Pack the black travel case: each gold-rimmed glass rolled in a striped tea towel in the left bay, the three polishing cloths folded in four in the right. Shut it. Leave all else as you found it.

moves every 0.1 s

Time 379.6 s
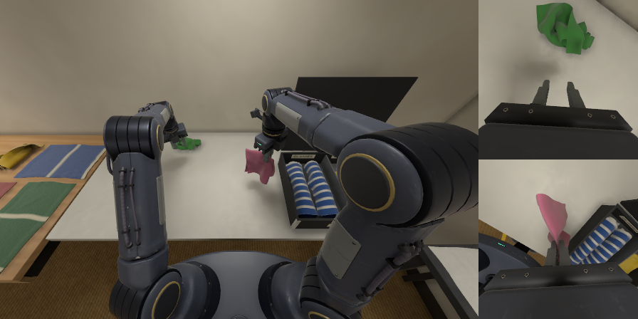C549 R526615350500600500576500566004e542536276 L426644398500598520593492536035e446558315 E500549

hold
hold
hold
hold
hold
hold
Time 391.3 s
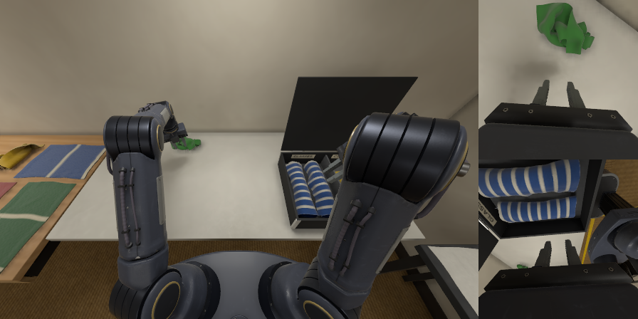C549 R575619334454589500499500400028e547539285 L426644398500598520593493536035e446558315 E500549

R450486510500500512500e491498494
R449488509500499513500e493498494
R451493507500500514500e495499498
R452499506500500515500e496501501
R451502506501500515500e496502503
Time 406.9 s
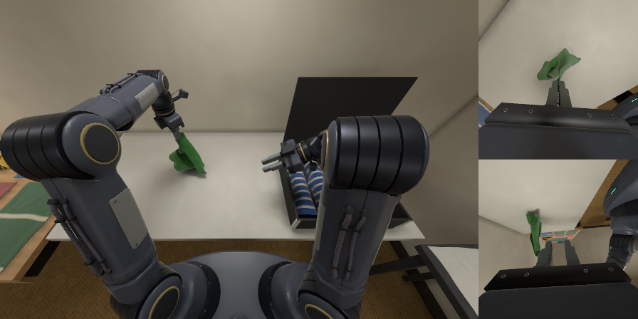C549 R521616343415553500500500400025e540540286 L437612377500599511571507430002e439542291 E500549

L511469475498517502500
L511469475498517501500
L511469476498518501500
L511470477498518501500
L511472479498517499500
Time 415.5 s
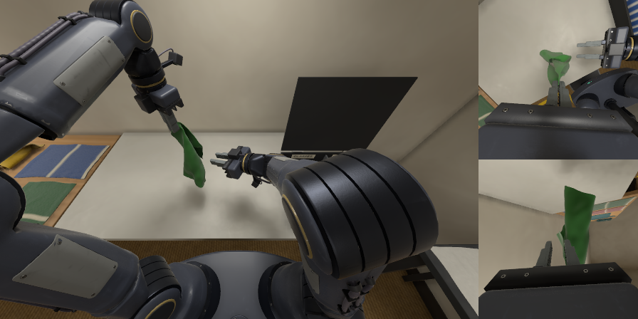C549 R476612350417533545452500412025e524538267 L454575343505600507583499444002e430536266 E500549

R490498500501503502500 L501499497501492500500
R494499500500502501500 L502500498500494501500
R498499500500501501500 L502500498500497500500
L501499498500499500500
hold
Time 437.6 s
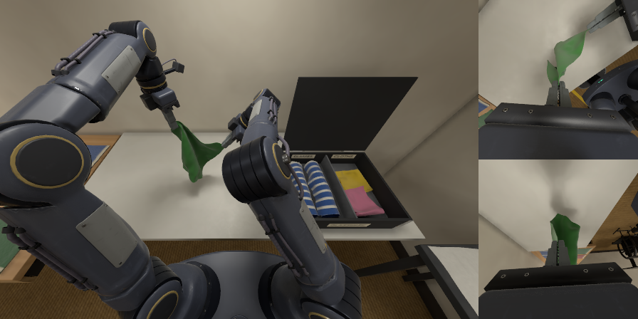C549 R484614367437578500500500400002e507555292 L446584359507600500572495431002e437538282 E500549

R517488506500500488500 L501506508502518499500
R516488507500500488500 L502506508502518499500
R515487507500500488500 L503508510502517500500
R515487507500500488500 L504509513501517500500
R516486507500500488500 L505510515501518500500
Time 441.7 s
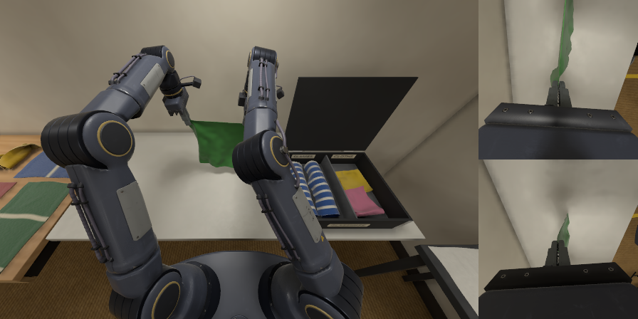C549 R506601386481598509500510400002e511562304 L449601386513599510500510400002e438548301 E500549

R503513504504500502500e493503497 L498513505505500499500
R502517495502500501500 L499517496
R503519490 L499519490
R502519487 L499518486
R502518483 L499517482
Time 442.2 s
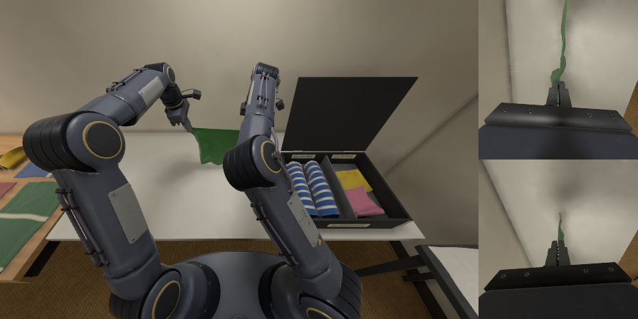C549 R506609385479597514500514401002e506561299 L449609385514598514500514401002e436546298 E500549

R502517479 L499516479
R502517477e486499482 L499517476e498492484
R502516477 L499516476
R502519476499500499500 L500518476499500500500
R502521475 L499521474
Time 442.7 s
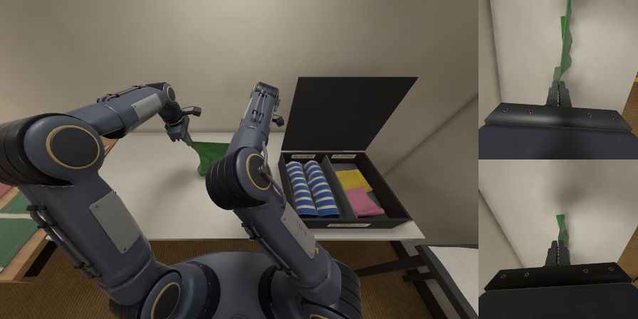C549 R506618374479597514500514401002e499560289 L449618375514598514500514401002e433542289 E500549

R502522474498500499500 L499522474499500500500
R502523473 L500523473498500501500
R502523474498501500500e489503486 L500523473498500501500
R502523474498501500500 L499523473498500501500
R502523474498500499500 L499523473498500500500
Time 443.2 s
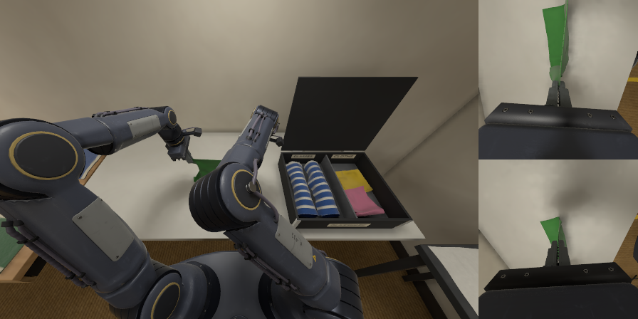C549 R506632360479597511500511401002e494560281 L449632360514598511500511401002e431540284 E500549

R502524474498500499500 L500523473498500500500
R502523474498500500500 L500523473498500500500
R502524474498500500500e492503489 L499523473498500501500
R502523474498500499500e491505490 L499523473498500501500
R501523475498500499500e493505491 L499523474498500500500
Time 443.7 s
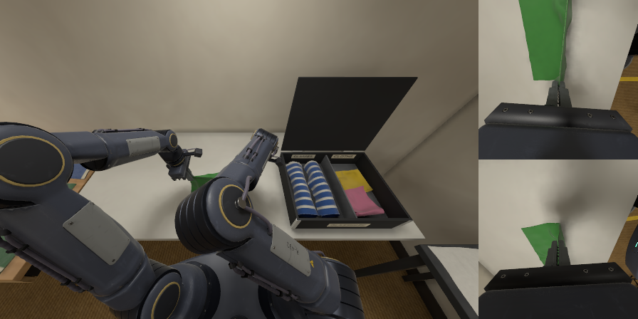C549 R507645347479597507500508400002e491561274 L449645347514599507500507400002e429539281 E500549

R501523475497500500500e494504493 L499523475498500500500
R501523476497500500500 L500522475497500500500
R502522476497500500500 L500522475497500501500
R502522476497500500500 L500523475497500501500
R502523476 L500523475
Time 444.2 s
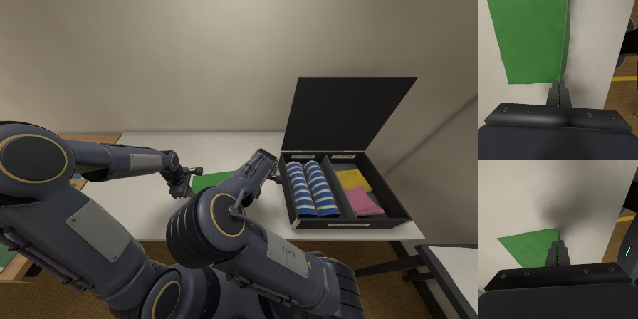C549 R507656335479598503500503400002e488562271 L449656336514599503500503400002e429540283 E500549

R501522477498500499500e492507496 L499521476498500500500
R501520477498500499500e492508496 L499519477
R501517480e494506496 L500517479498500500500
R502515481499500500500e496504496 L500515480
R502512483 L500512482
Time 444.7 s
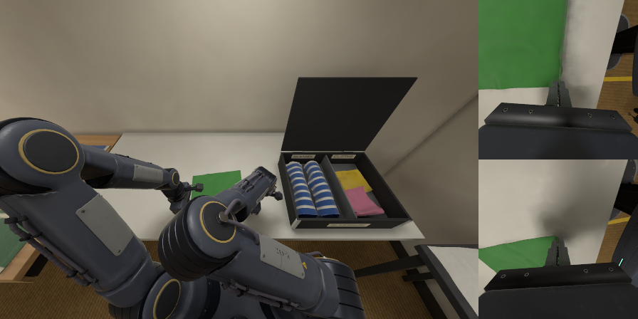C549 R506668323479598500500500400002e485565269 L449668324515599500500500400002e429541286 E500549

R502509486 L500509485
R501507490 L499506489
R501504495 L499503494
R501501498
hold
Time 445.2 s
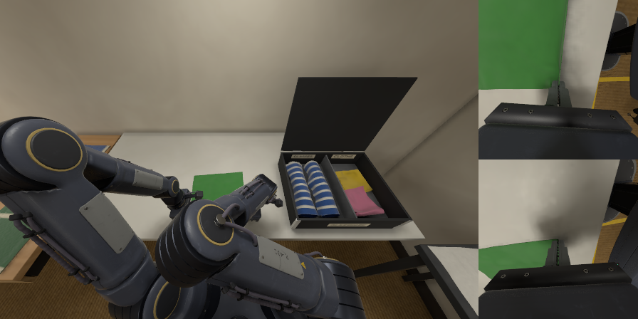C549 R507671319479598500500500400002e485565268 L449671319515599500500500400002e429542287 E500549

hold
R502494500500499500500 L500495499500499501500
R503486502500498500500 L501489500500498501500
R505478503500496499500 L503482501500496500500
R506472505500495499500e508490493 L503477503500495500500
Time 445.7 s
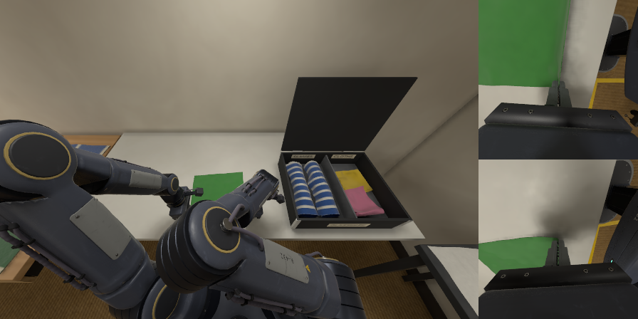C549 R507666320479598500503500400002e487562266 L449667320514599501503500400002e429540283 E500549

R505470509500495500500e508491496 L502475507500495500500
R504472514500496500500e507493500 L501476511500496501500
R502473519 L499477515
R500475523 L498479518
R499477526499500499500 L497481520499500500500
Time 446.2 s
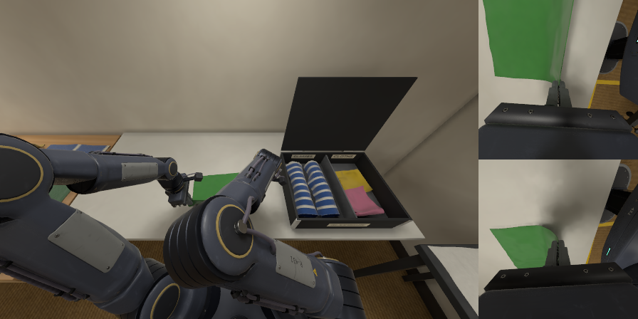C549 R508650329479598498509500400002e491558266 L450654328514599502508500400002e428538276 E500549

R500481527498500499500 L497484521498500500500
R499485529498500499500 L497488523497500500500
R499488531497500500500e502507527 L497491525497499500500
R499492531497500500500e501510530 L497494525496499500500e509505522
R499495531496500499500 L497497524496500500500
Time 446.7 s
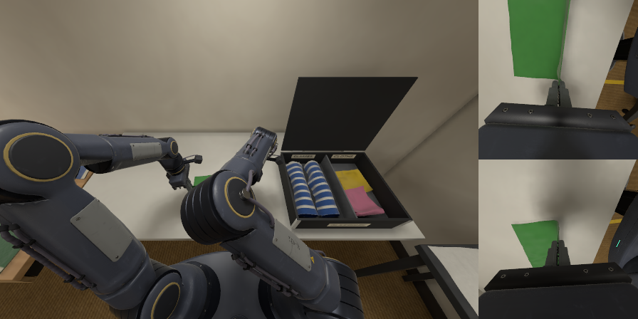C549 R507644345479598493509495401002e492560278 L449649341515599496509495401002e430540283 E500549

R499500529495500499500 L497501522495500500500
R499504527493500499500 L497504521493500500500
R499507525493500499500 L497506520492500500500
R500508525493500499500 L498507519492500500500
R500511522493501500500 L498508516493500500500
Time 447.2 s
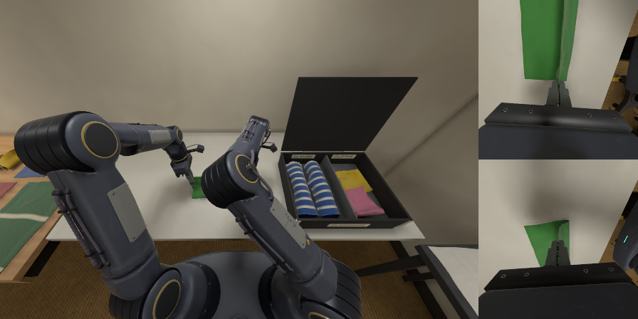C549 R505647357481597482509484402002e496568295 L448652351515598485508483402002e434546298 E500549

R500513519492501500500 L498510514493500499500
R500514517492500499500e507525530 L498511513492500499500
R500513516493500499500 L498511512492500500500
R500511513494500499500 L498509509494500500500
R501508509496500500500 L498505506496500500500
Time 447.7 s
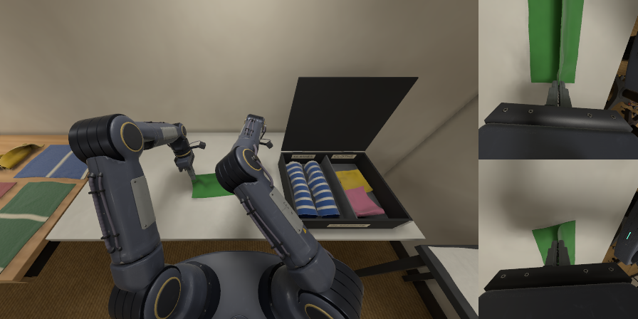C549 R504655367482593469509470405002e500579309 L447658358517594472508470405002e436556310 E500549

R502504504498500500500 L499502502
R502500501
hold
hold
R502502501499500499500 L499501500499499500500
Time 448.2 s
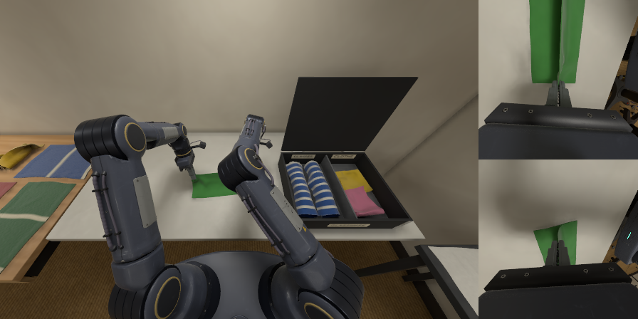C549 R504656368481593468509469405002e501580312 L447659359517594471508469405002e436557312 E500549

R502506503498499499500 L500505500497499500500
R502510505497499499500 L502509501495499500500
R503513506496499499500 L503512501494499500500
R503514507495499500500 L503512503495499500500
R502515507495499500500 L502512504495499500500
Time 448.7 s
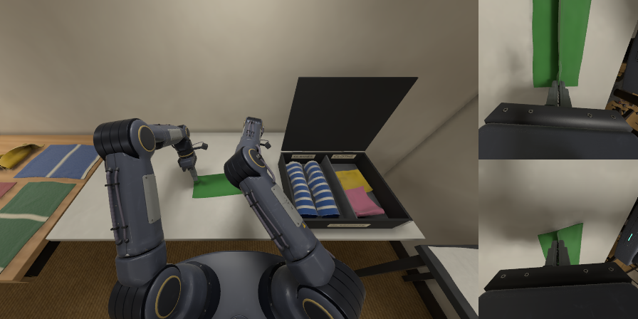C549 R505662371483591462510463408002e504587317 L448665361518591464510462408002e437563318 E500549

R501514507496499499500 L501511505495499500500
R500513507496499499500 L499510506495499500500
R500511508496500500500 L499508506496500500500
R501510508496500500510 L500507505497500500510
R501508506496500500505 L500505503498500500507
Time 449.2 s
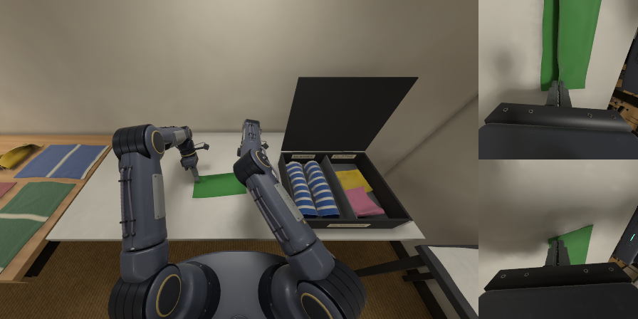C549 R505668375484588456511457410002e510596325 L448669364519589458510455411002e438572324 E500549

R501506504497500499510 L499502502499500500513
R501502503 L499499501500500500500
R500500502500500500518 L500499502501500500513
R500499502 L501498503
R500499503501500501509 L501498503502500500503
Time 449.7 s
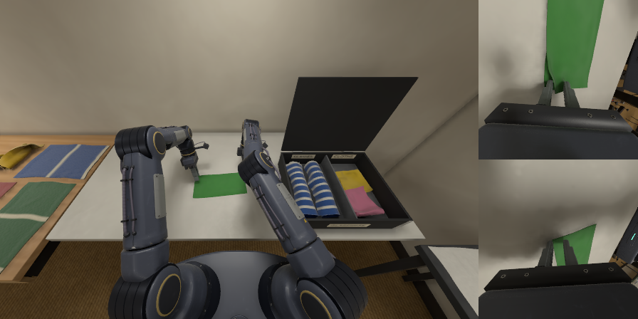C549 R505670377485587454510455411024e513601327 L448670366519589458510455411024e438573325 E500549

R499498505502500501500 L500498506503500501500
R499498507504500501500 L500498508504500501500
R499498510505500500500 L499498511505500501500
R499497512507500500503 L499497512506500501503
R499494512508500501500 L499494511508500501500
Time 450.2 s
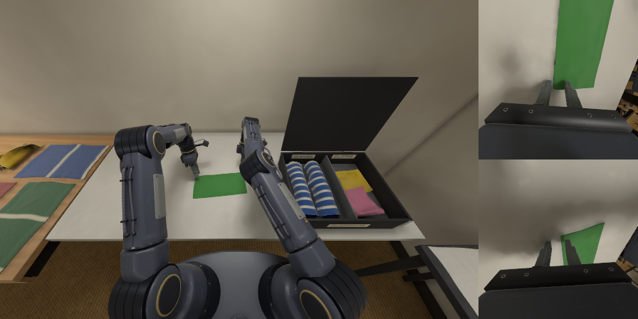C549 R504669383484591461511463408027e514601328 L447669371518592465511463408027e438573325 E500549

R500489509509500502500e494491495 L500489508509500501500e503488493
R500482506510500501500 L500482505509500501500e503482488
R500477503511500501504 L499477502510500501503e500479484
R499475501511498501500 L495474500510499501500
R499477498510496501505 L490473498509498501500
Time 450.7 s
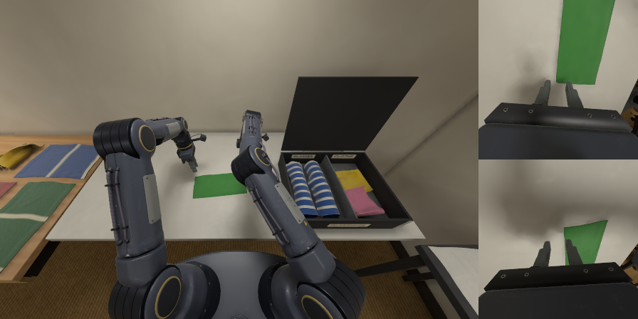C549 R503659386482596478513481403036e508590322 L445658373516597482512480403030e438562317 E500549

R498481495508493500500 L481473494507496501500
R497486492507491500504 L472473490505495501505
R496488491506489499500 L467473488503494501500
R496488490506488499504 L465473487503494502500
R497488490505488499500 L465474487503493502500
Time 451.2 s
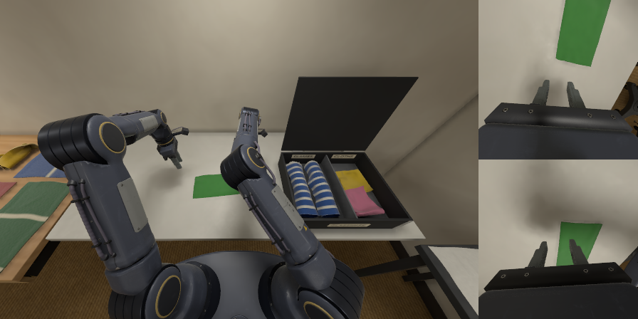C549 R501652382486598487531492405044e503581313 L430645369515599492522489403035e431552305 E500549

R497488490505488499504 L465473487504493501504
R497488491506489499500 L466472487504494501500
R496489491506489499500 L468474487503494501500
R497491492504491499500 L475480490502495501500
R499493494503494499500 L482485493501496501500
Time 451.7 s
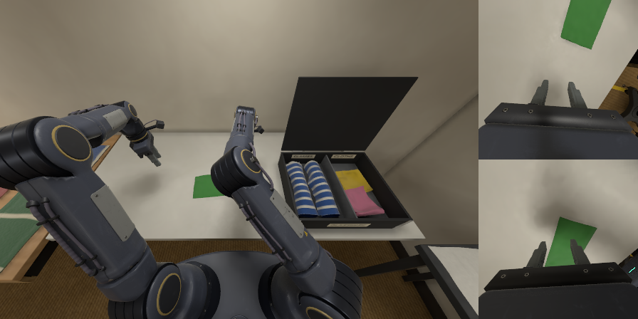C549 R499647378489599494547499412048e499574305 L414633364515599499532495405039e425546293 E500549

R500496497502497500500 L491492496
R500498499501499500503
hold
hold
hold
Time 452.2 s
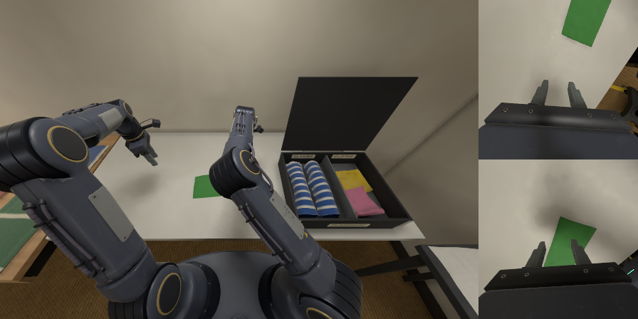C549 R499646377490599495549501413051e498573303 L411631363514599499534495406039e424546292 E500549

L502499499501500500500
hold
L501499499
hold
hold
R499500497500496500500
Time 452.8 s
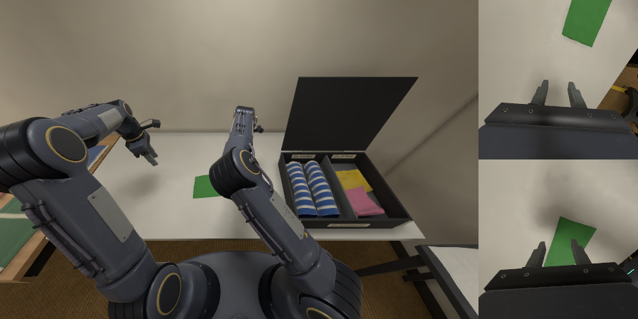C549 R499646377490599495550501413051e498573303 L411631363514599500534495406039e424546292 E500549

R497502494501493500503e495502497
R494504490501489500500e492502493
R491506487501485499506
R489506486502483499500
R490506487502483499500
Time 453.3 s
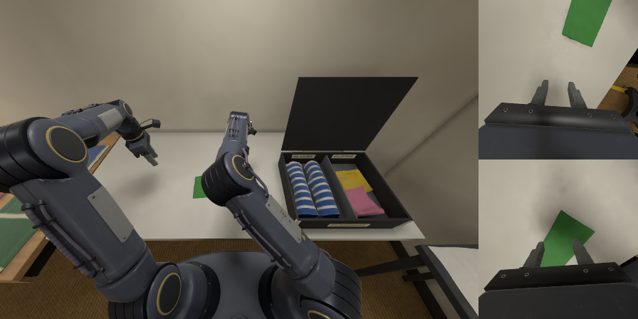C549 R494649372492600495570502428057e494573299 L411631363514599500534495406039e424546292 E500549

R491506487502483499500
R490506487502484498505
R490506486502483498500
R490506487502483499500
R490506487501483499500e492501490
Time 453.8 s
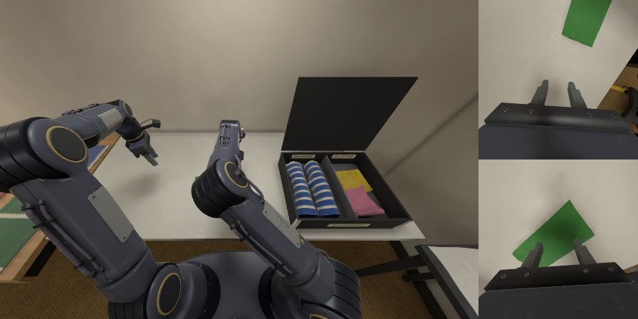C549 R489653366496600497589502453062e491571293 L411631363514599500534495406039e424546292 E500549

R490505487501484499505
R490506487502484499500
R490506487502483499500
R491506487502483499500
R490507487502484499503
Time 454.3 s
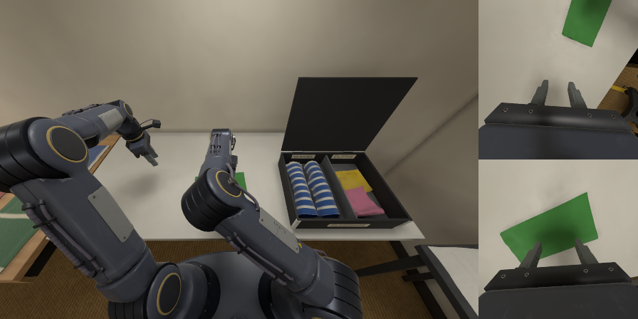C549 R483656360499600499598501480067e488571287 L411631363514599500534495406039e424546292 E500549

R491510488501486499500
R492514488500487499500e493506493
R492517488500488500500
R493517488500489500500
R494517490500491500500
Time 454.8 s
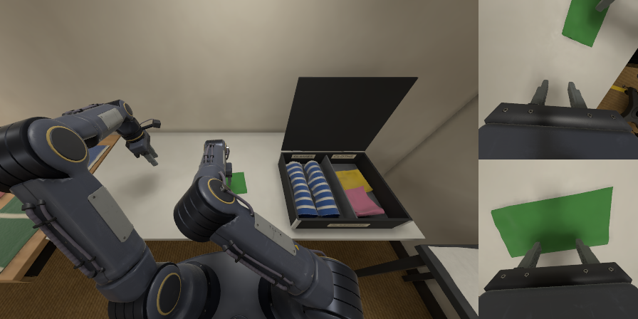C549 R478664354500600500600500504070e485572283 L412631363514599500534495406039e425546292 E500549

R495516492501492500500
R498513494
R500510497500498501500
R500509499
R501508499
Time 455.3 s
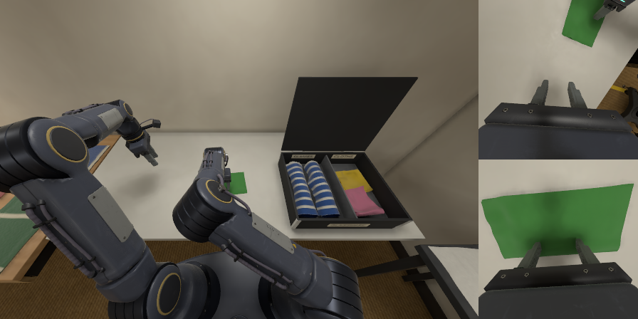C549 R477672352500600500599500512070e484574284 L412631363514599500534495406039e425546292 E500549

R501506499
R501505499
hold
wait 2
R501501499500500500490
hold
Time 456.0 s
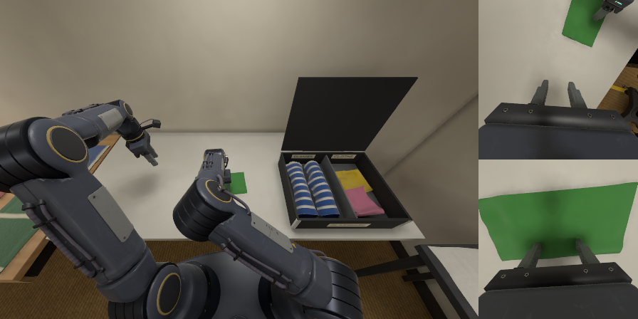C549 R477673352500600500599500512070e483575284 L412631363514599500534495406039e425546292 E500549

hold
hold
hold
hold
R501501499500500500490
R501501499500500500490
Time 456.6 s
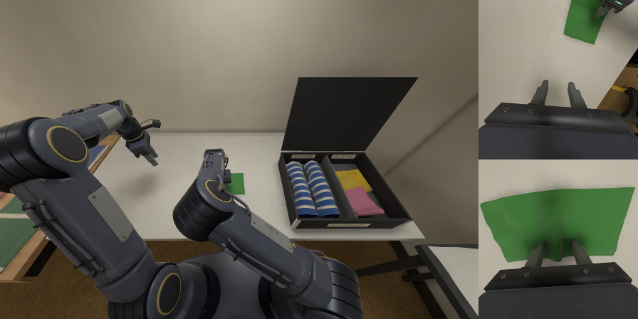C549 R477673352500600500599500512050e483575284 L412631363514599500534495406039e425546292 E500549

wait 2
R501501499500500500490
R501501499500500500490
R501501499500500500503
hold
R501501499500500500492
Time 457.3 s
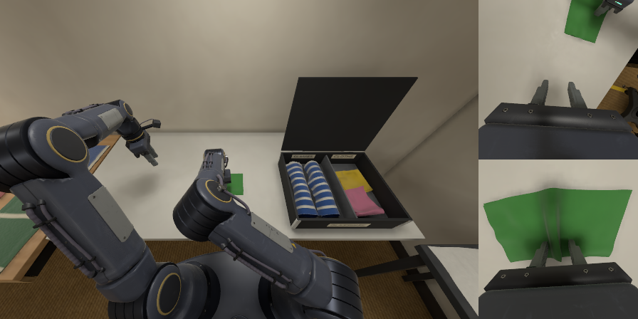C549 R477673352500600500599500512041e483575284 L412631363514599500534495406039e425546292 E500549

hold
R501501499500500500490
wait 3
R501501499500500500490
R501501499500500500490
R501501499500500500490
hold
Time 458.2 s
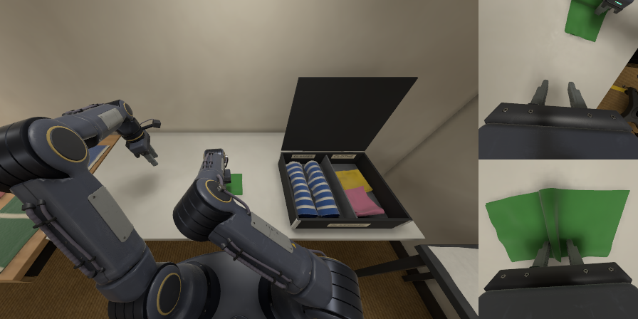C549 R477673352500600500599500512033e483575284 L412631363514599500534495406039e425546292 E500549

hold
R501501499500500500503
R501501499500500500490
R501501499500500500490
hold
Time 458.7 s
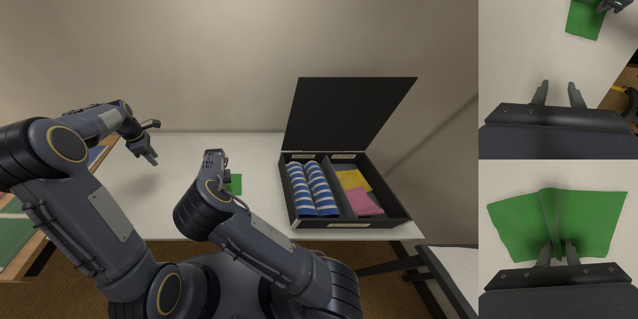C549 R477673352500600500599500512027e483575284 L412631363514599500534495406039e425546292 E500549

hold
hold
hold
R501501499500501500492
hold
R501501499500500500500
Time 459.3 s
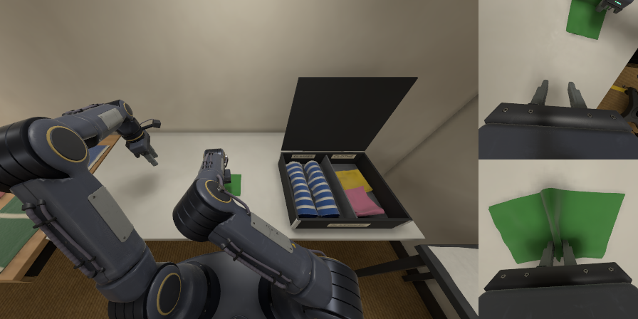C549 R477673352500600500599500511017e483575284 L412631363514599500534495406039e425546292 E500549

hold
hold
hold
R501501499500500500495
hold
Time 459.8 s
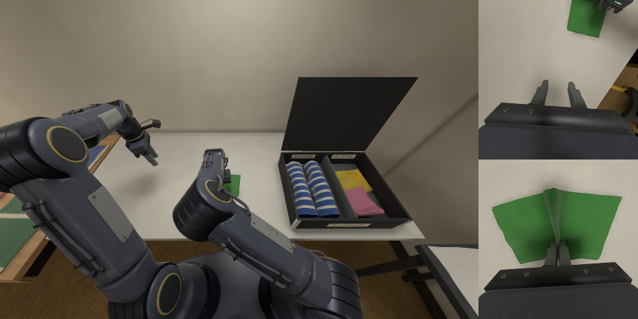C549 R477673352500600500599500511004e483575284 L412631363514599500534495406039e425546292 E500549

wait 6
R501497499
R501493499
R501486499e501496496
R501481499e502493494
R501477499e503491494
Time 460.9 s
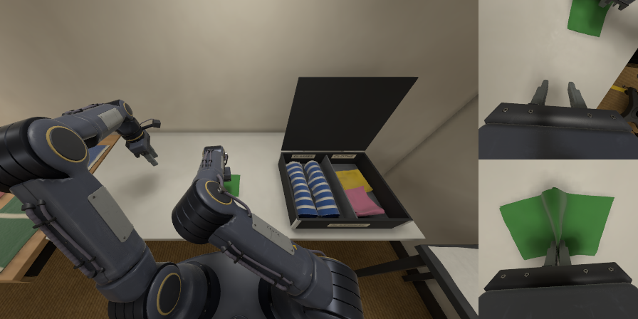C549 R477669352500600500599500511004e484573282 L412631363514599500534495406039e425546292 E500549

R501474499e505490495
R501472499e506489494
R501470499e506488494
R502467499e507487494
R503465499e508487495
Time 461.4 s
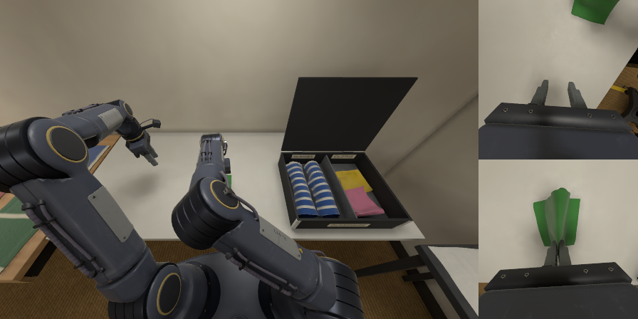C549 R477653352500600500599500511004e487567279 L412631363514599500534495406039e425546292 E500549

R503465499e509488495
R504465500e509488496
R510467500500497500500e511487497
R518469501500494500500e513485499
R527473501500491501500e517484500
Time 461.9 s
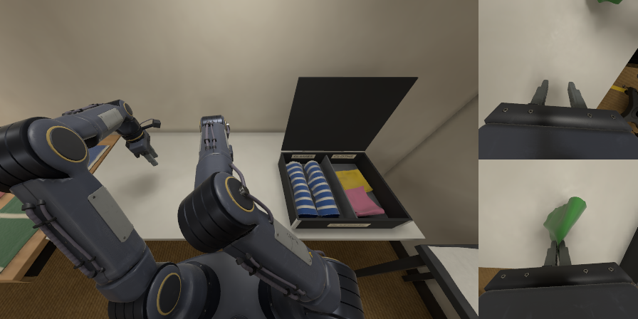C549 R480637352500600500599500514004e493559276 L412631363514599500534495406039e425546292 E500549

R536474502500488500500
R540477503500486500500
R541477503500486500500
R542477503500486500500
R542478503500486499500e523485503
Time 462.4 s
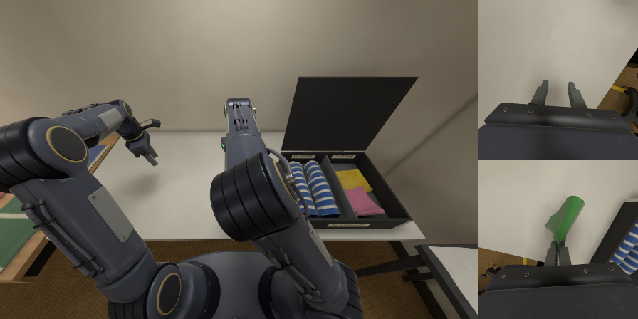C549 R501623354499600500592500539004e506549277 L411631363514599500534495406039e424546292 E500549

R542480503500486499500e522488503
R544483503501485499500e523488503
R548489504501486498500e524489504
R551493505502486497500e525490505
R552497505502486497500e524492505
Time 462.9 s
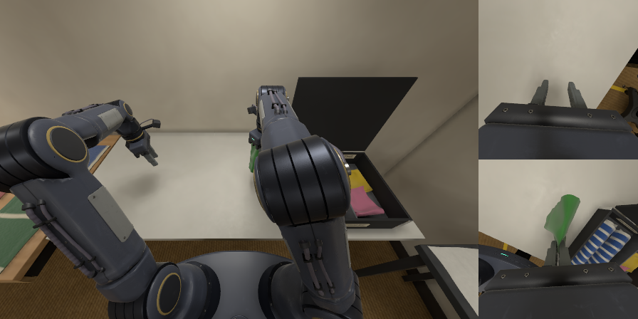C549 R525616356502600502579497561004e519543278 L411631363514599500534495406039e424546292 E500549

R554497506503486497500e525493505
R555498506503486497500e526493506
R554498506503486497500e526494506
R552498505502486497500e525495506
R553498505502486497500e526497506
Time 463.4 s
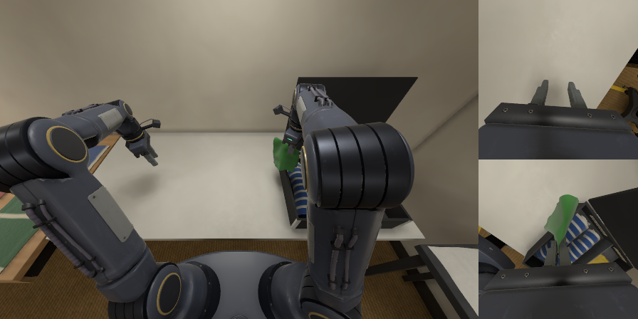C549 R550615359505600507563492577004e533539281 L411631363514599500534495406039e424546292 E500549

R553497506503486497500e527498506
R553498505503486497500e526499506
R552498505503486497500e526500507
R552498506503486497500e525501509
R552498506503487497500e525503510
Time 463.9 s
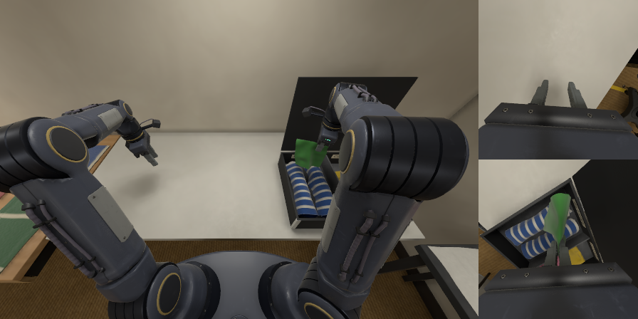C549 R581614363508599513538485591004e547539285 L411631363514599500534495406039e424546292 E500549

R551498506503487497500e524504510
R549500506503489497500
R545501506504491497500
R543503506504493497500
R540504506504495497500
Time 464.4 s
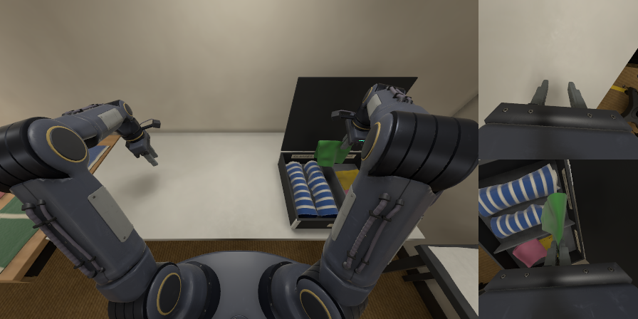C549 R606615367510597520520478596004e559541290 L411631363514599500534495406039e424546292 E500549

R539504506504495497500
R540504506504495497500e516511514
R541504506504495497500e517513515
R539505507504495497500e519513514
R539504506504495497500e521513513
